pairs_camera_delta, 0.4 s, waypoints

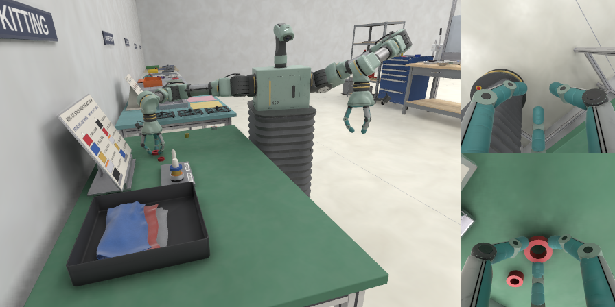R -362 -14 1339, 5 93 36, 85 -23 47, 35, tips 0 -24 146, 22 12 147, -24 13 146. L 517 -97 1113, 6 98 20, 5 20 -98, 38, tips 0 27 146, 23 -13 146, -23 -13 146. Base. Camera 481, -5 -93 -37

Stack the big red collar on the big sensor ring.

R: position x=+0 y=-14 z=-5 rotation rx=+0.1 ry=+0.0 rz=+0.0 grip=-15 thumb thumb_x=+0 thumb_y=+7 thumb_z=-2 index index_x=-12 index_y=-6 index_z=-5 middle middle_x=+11 middle_y=-5 middle_z=-4 | L: position x=+0 y=+0 z=+0 rotation rx=+0.0 ry=+0.0 rz=-0.1 grip=-1 thumb thumb_x=+0 thumb_y=+1 thumb_z=+0 index index_x=+0 index_y=+0 index_z=+0 middle middle_x=+0 middle_y=+0 middle_z=+0 | base forward=+0 left=+0 turn_left=+0.0
